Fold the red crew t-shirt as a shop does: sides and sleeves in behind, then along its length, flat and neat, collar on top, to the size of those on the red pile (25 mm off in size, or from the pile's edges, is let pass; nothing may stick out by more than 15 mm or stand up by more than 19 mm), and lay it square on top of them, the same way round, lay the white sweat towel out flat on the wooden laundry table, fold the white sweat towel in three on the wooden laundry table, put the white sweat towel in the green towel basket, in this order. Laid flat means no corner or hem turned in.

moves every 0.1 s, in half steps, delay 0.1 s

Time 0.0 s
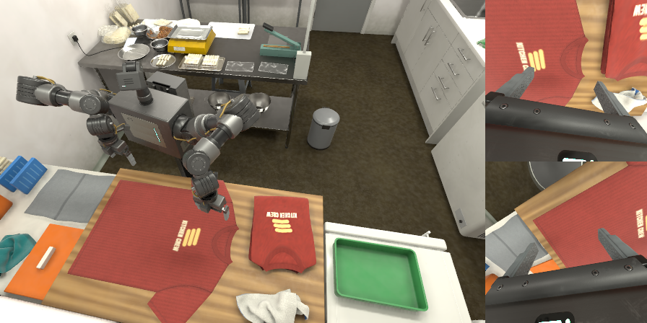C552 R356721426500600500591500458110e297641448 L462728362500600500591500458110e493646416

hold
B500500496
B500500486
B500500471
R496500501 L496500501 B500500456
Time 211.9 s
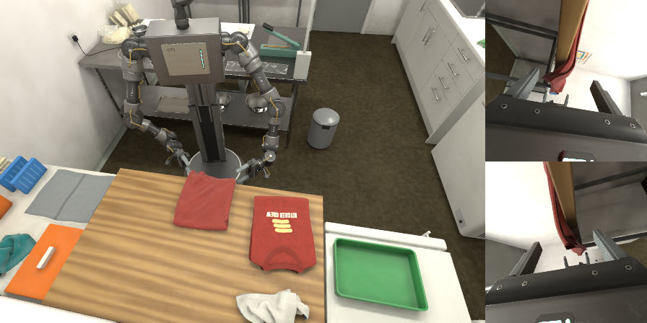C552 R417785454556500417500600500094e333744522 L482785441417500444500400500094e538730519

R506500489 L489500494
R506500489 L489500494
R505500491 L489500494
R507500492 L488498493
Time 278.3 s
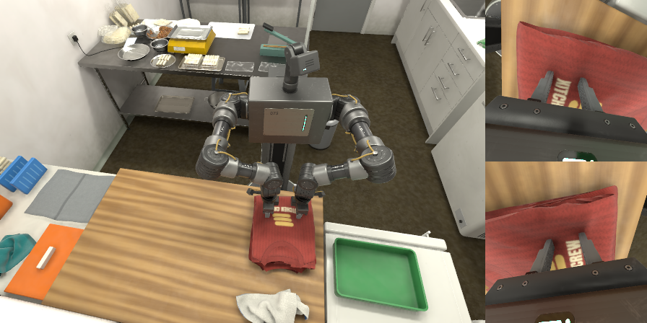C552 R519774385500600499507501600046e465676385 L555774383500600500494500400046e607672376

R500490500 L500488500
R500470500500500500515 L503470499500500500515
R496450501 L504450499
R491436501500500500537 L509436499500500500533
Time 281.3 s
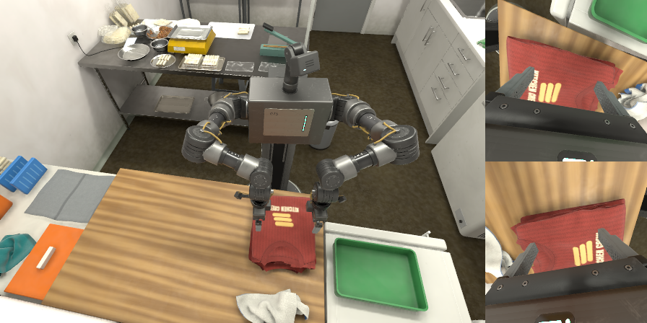C552 R508747366500600501506499600110e456658392 L564747363499600500494500400110e619654382

hold
B500500496
B500500489
L500500500 B500500480
B500500471
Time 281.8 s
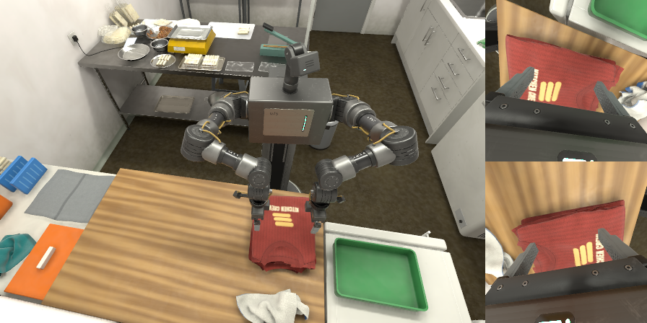C552 R506747367500600500508500600110e455658393 L562747362499600500492500400110e617654382

R496500501 L496500501 B500500463
B500500456
B500500450
R499500502 B500500443
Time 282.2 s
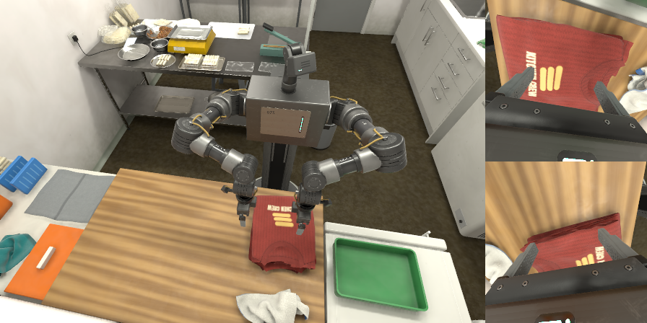C552 R492747372500600500519500598110e445658402 L548747361499600500481500402110e606654375

B500500436
L497500501 B500500430
B500500427
B500500423
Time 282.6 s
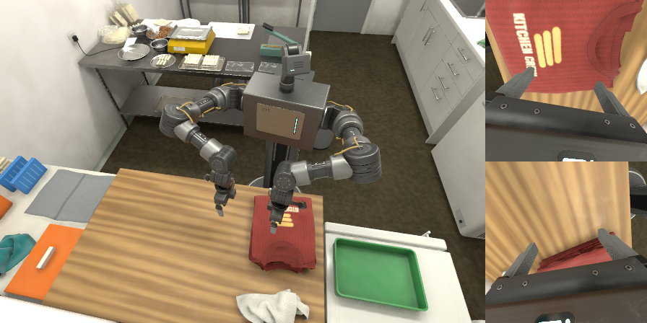C552 R470747384500600501537500593110e431658422 L523747363499600500463500407110e584654366

R499498502 B500500420
B500500416
B500500414
R499500502 B500500413
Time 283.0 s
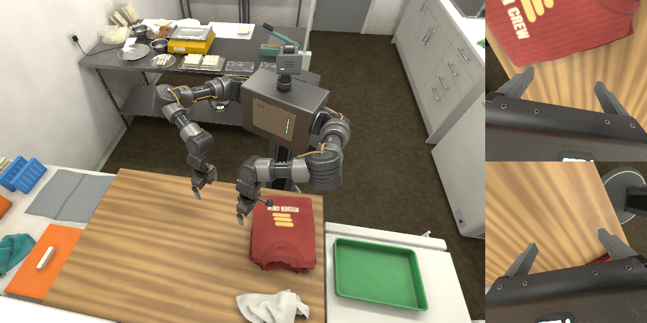C552 R447747405500600501558500582110e418658450 L494747372499600500442500418110e554654360

B500500412
B500500413
B500500414
B500500417
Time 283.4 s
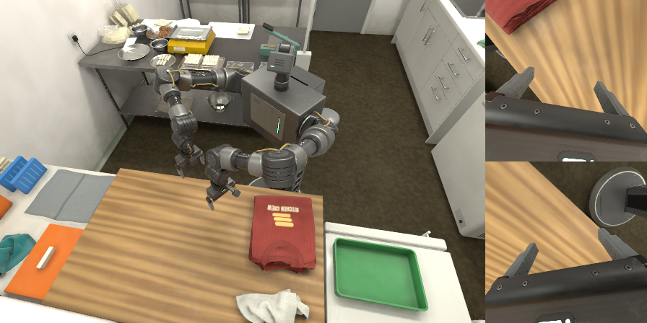C552 R428747432500600501576500565110e412658483 L465747389500600501423500436110e521654362

B500500421
B500500423
B500500427
B500500432
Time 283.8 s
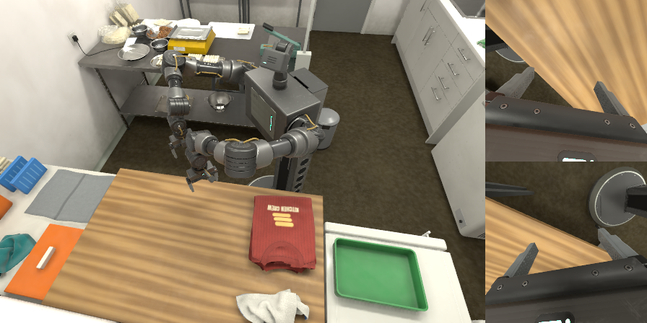C552 R418747460500600500589500546110e414658515 L444747410500600501411500455110e492654371

B500500439
B500500445
B500500451
R501500498 B500500459
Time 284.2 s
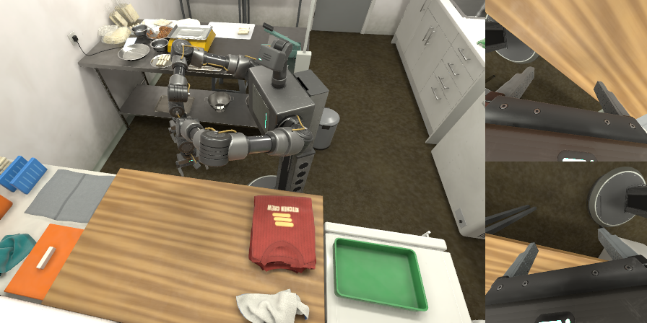C552 R415747483500600500596500529110e420658538 L431747429500600501404500471110e471654383

R501500496 L501500498 B500500467
L501500496 B500500475
B500500483
B500500491
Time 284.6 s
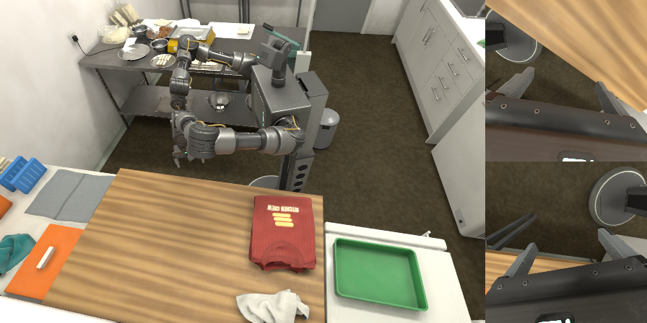C552 R415747495500600500598500521110e426658550 L426747439500600501402500480110e460654391

B501500498
R501500498 B503500500
L501500498 B506500501
B508500500
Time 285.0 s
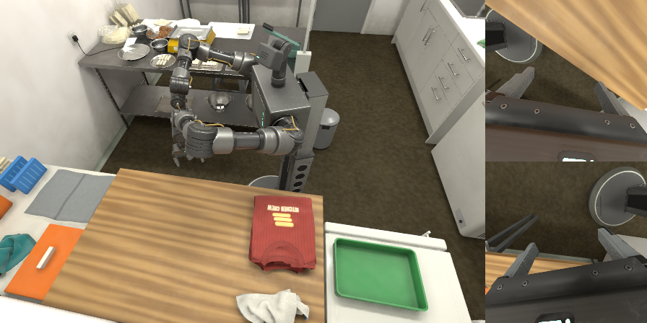C552 R414747496500600500598500520110e426658552 L425747440500600501402500481110e458654392

L498500499 B507500500
B505500500
R502498501
hold
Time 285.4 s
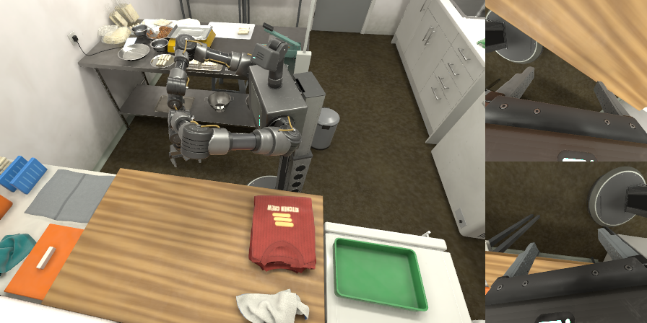C552 R411747495501600500598499520110e423658552 L422747439500600501402500481110e456654392

hold
hold
hold
hold
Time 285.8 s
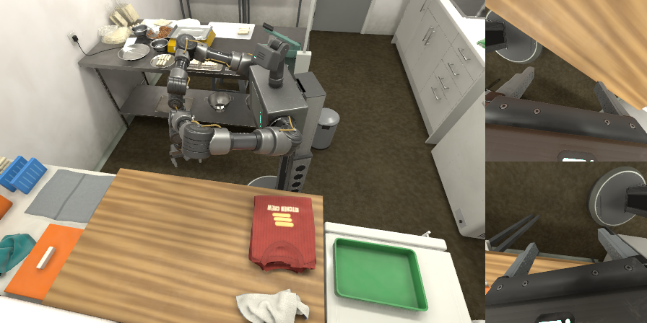C552 R412747495500600500598500520110e423658552 L423747439500600501402500481110e456654392

hold
hold
hold
hold
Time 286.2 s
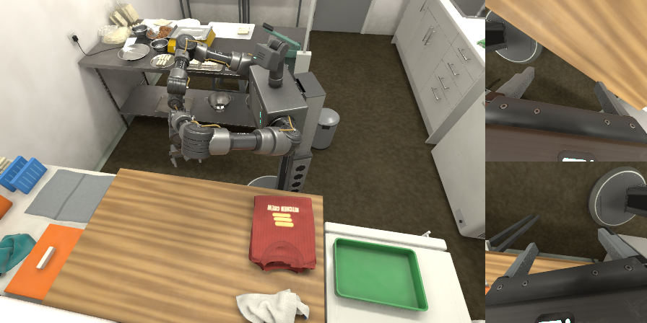C552 R412747495500600500598500520110e423658552 L423747439500600501402500481110e456654392

hold
hold
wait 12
B500500497
B500500494
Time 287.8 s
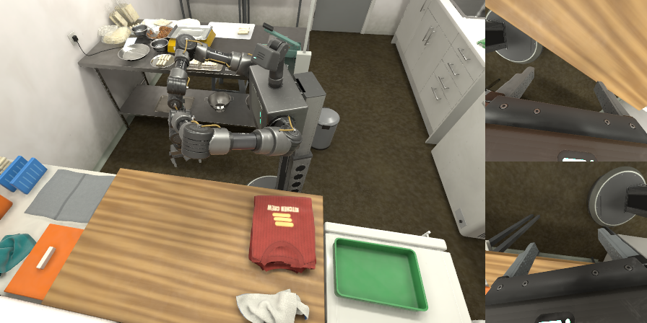C552 R411747495500600500598500520110e423658552 L423747439500600501402500481110e456654392

B500500494
hold
hold
hold
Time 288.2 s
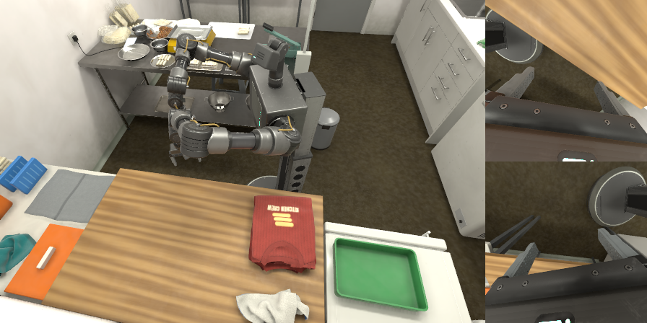C552 R412747497500600500598500519110e424658553 L422747441500600501402500482110e455654393

hold
hold
hold
hold
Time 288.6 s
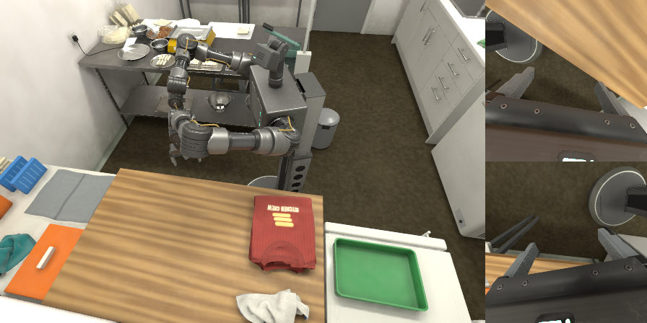C552 R412747496500600500598500519110e424658553 L422747440500600501402500482110e455654393

hold
hold
hold
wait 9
B495500500
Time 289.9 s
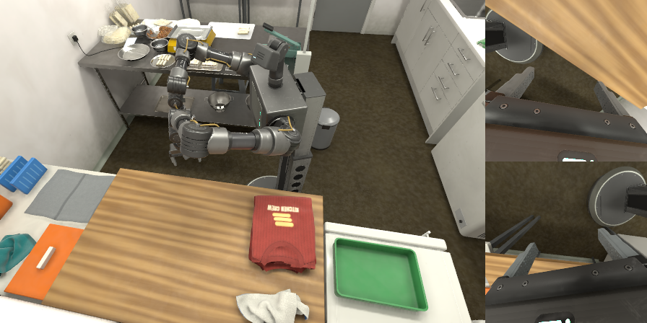C552 R412747496500600500598500519110e424658553 L422747440500600501402500482110e455654393

B482500500
B466500500
B454500500
B448500500
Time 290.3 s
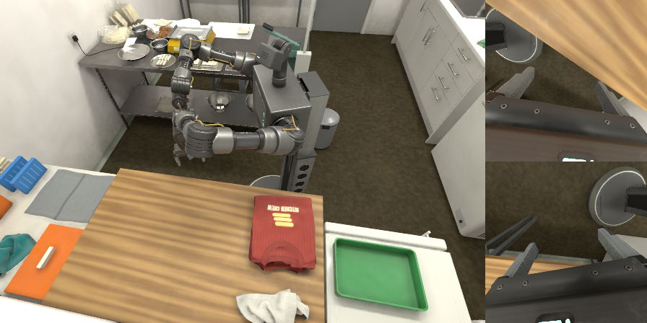C552 R419748498501600501598499519110e431658554 L429748442501600501402501482110e461654394

B449500501
B459500501
B473500500
B490500497
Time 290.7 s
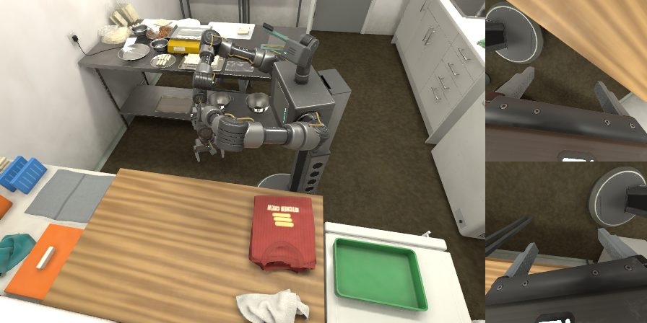C552 R442746502499600500598501519110e451658558 L452746446499600501402499482110e481654397

B500500487
B502500470
R501500504 L501498504 B500500453
R507496509 B500500440
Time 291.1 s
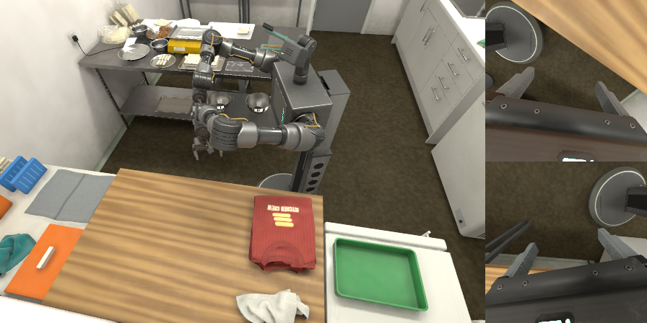C552 R440747508501600501599499513110e455658562 L448748451500600501401500487110e480654401

L505496508 B500500432
L499500504 B500500429
B500500432
B500500441
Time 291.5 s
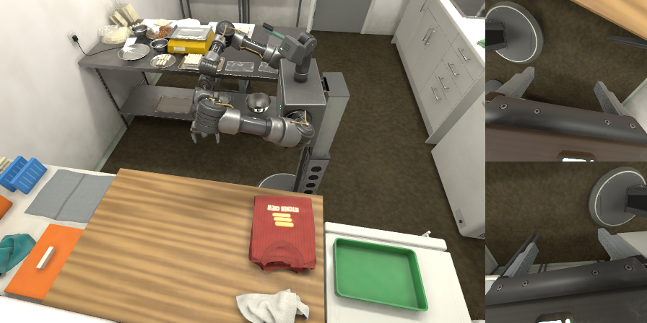C552 R446747534500600500600500494110e470658583 L442747478500600501400500506110e464654420

B500500452
L503498497 B500500468
hold
R498500495 L498500493 B506500498
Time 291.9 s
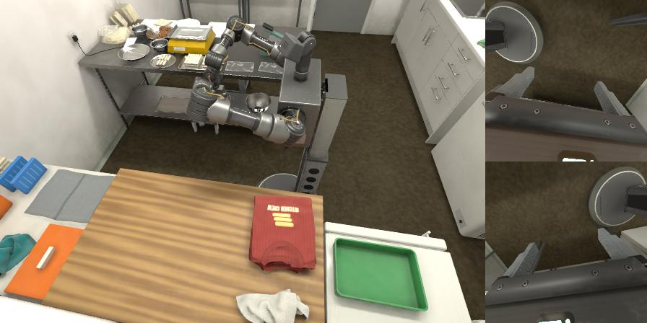C552 R452747550500600500598500482110e484658597 L441747494500600500402500519110e454654436

L498502493 B517500502
B531500501
B542500500
B551500500
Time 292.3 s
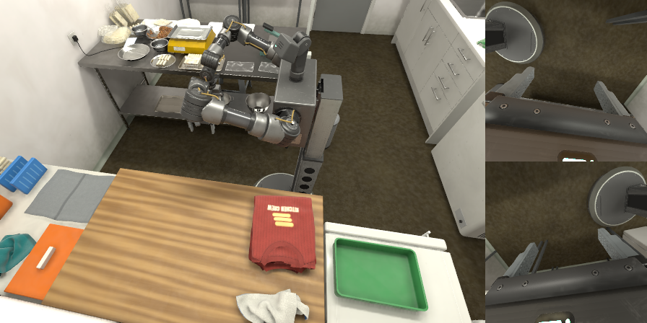C552 R444746550500600501598500482110e478658598 L434746494499600501402499519110e448654437

B559500500
B563500500
B565500500
B564500500
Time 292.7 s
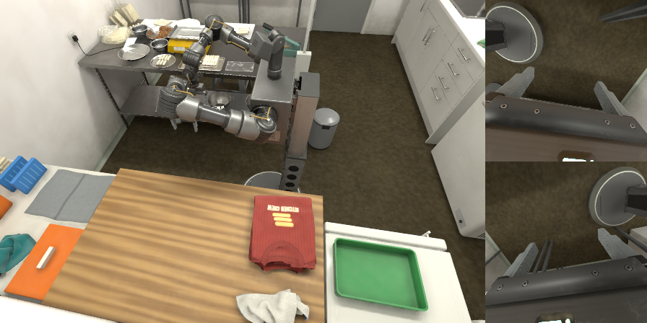C552 R419747555500600500598500482110e455658602 L409747499500600501402500519110e425654442

B561500499
B554500499
B545500500
B536500500
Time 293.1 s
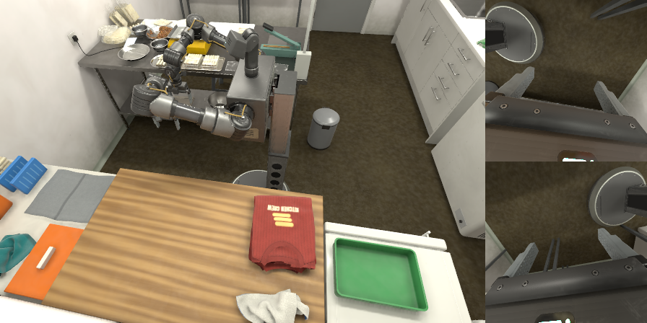C552 R395747560501600500598499482110e430658607 L384747504500600501402500519110e400654447

B523500500
R505496498 B511500500
B503500503
B502500509
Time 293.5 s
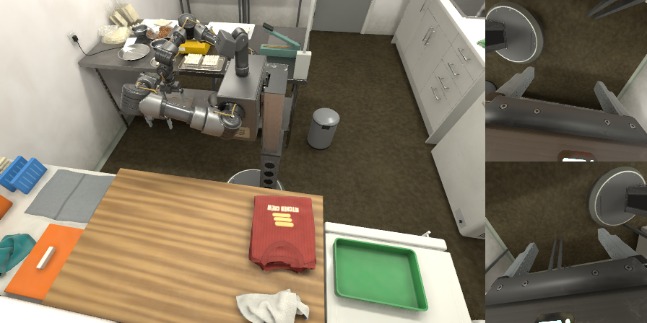C552 R386747561501600500598499482110e419658609 L376747505500600501402500519110e389654449

B504500517
B507500524
B509500532
R497502497 L497502497 B512500538
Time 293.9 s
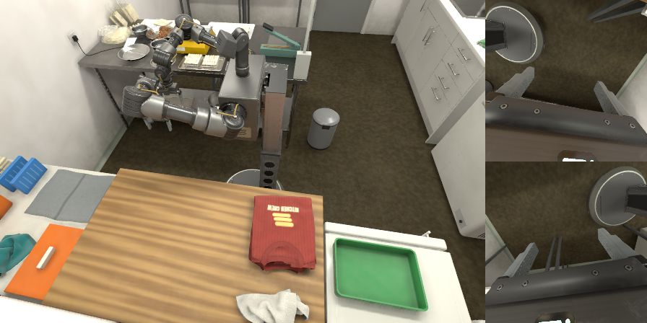C552 R383747555500600500599500487110e414658606 L375747499500600501401500514110e391654444

B513500544
L503498497 B515501551
B517501558
R499500497 B519501562
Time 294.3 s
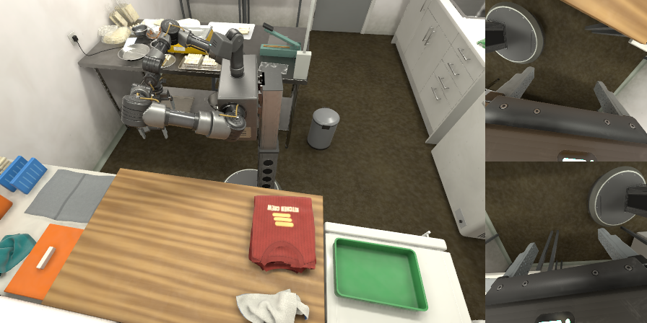C552 R372747539500600500600500500110e397658594 L372747482500600501400500500110e394654431

B520501566
L499500497 B521501572
R501500498 B523502576
B524502580
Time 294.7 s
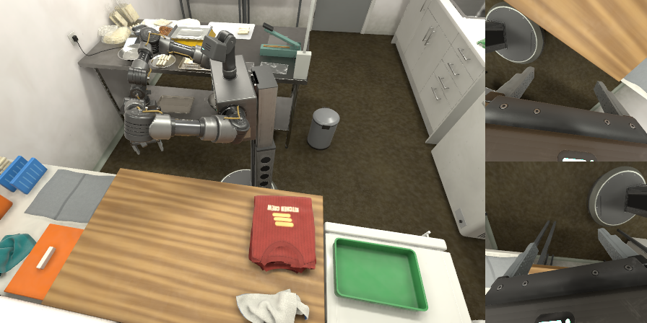C552 R360747512500600500598500520110e374658572 L371747456500600501402500480110e403654412

B524502581
B525502585
B526502587
B526502587
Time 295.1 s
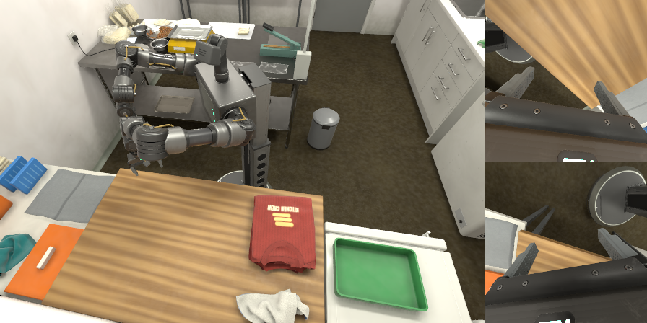C552 R353747477500600500590500543110e353658540 L377747426500600501410500457110e419654390

B526502588
R503498499 B526502587
B526502587
B526502585
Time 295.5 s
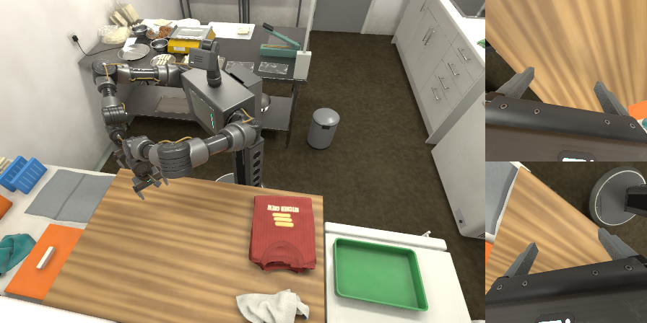C552 R355747440500600501577499564110e339658500 L391747397499600501423500436110e440654373

B525502585
B525502582
B523502578
B523502575
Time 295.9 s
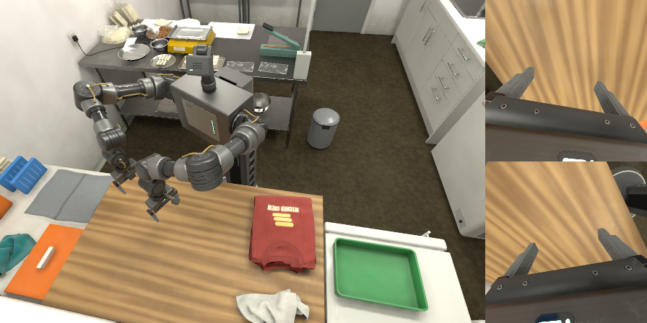C552 R365747406500600501559499581110e335658461 L411747373499600500441500419110e465654361

B521502571
B520502565
R499500502 B518502560
B517502555
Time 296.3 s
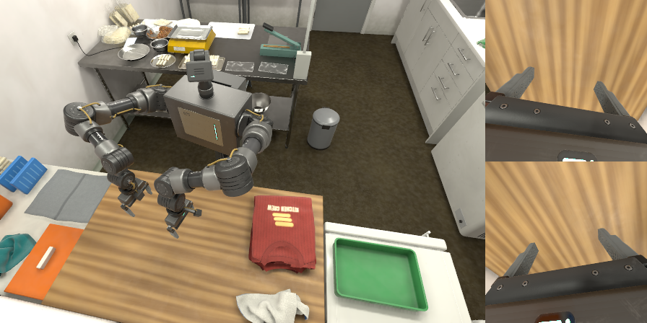C552 R380747380500600501541499591110e340658427 L432747357499600500458500409110e487654357

L499500502 B515501549
R499498502 B513501542
B510501535
R497498503 L497498503 B509501531
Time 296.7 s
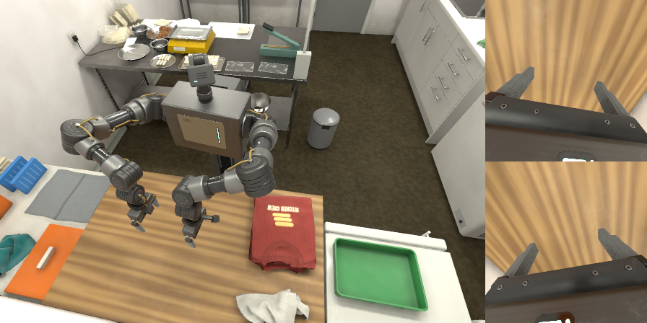C552 R393747365500600501528499596110e347658404 L447747349499600500471500404110e503654356

B507501523
B504501515
R497500501 B502501508
hold
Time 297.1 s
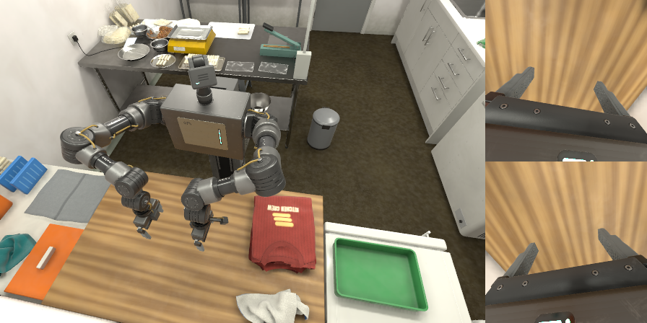C552 R398747359500600501523499597110e352658394 L454747346499600500477500403110e511654356

hold
hold
L500500500
hold
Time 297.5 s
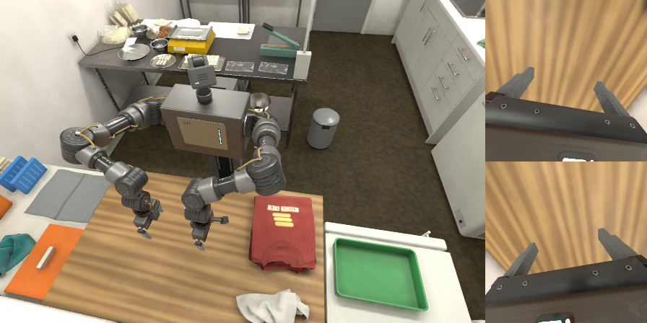C552 R398747359500600500522500597110e352658393 L454747346499600500477500403110e511654357

hold
hold
L503500497500504500500 B500500500
L505502491498508499497
L510504484498514499500
